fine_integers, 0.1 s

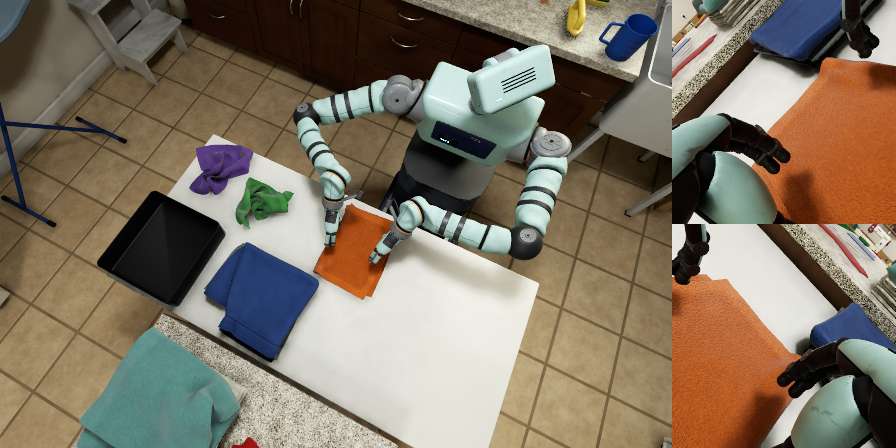R 538 -236 866, 0 11 -99, 98 18 2, 60, tips 13 3 104, 18 76 106, 3 75 105. L 526 -87 866, 0 -11 -99, -98 17 -2, 60, tips 13 -3 105, 18 -75 105, 4 -75 105. Base. Camera 923 -51 2014, -34 -16 -93, -45 89 1
53755,-23599,86555,-19648,-23579,-1324,5960,1258,337,10443,1785,7563,10559,331,7550,10496,52605,-8669,86563,19695,-23483,1296,6006,1262,-275,10469,1759,-7541,10510,364,-7541,10530,0,0,0

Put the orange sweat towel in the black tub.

53399,-23445,85359,-20393,-22787,-1412,5960,1271,301,10442,1781,7584,10558,336,7586,10531,53161,-8554,85391,20522,-22708,1391,6029,1267,-261,10467,1754,-7568,10546,369,-7561,10532,21,3,0
